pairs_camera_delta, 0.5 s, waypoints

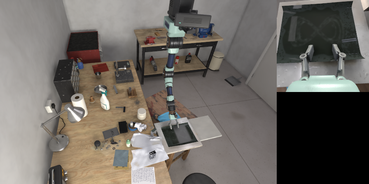R 350 343 1633, 14 99 0, -98 14 -17, 58. Base. Camera 1334, 1 -74 -68

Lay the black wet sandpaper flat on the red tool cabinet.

position x=-2 y=+7 z=+7 rotation rx=-0.4 ry=-0.1 rz=+0.0
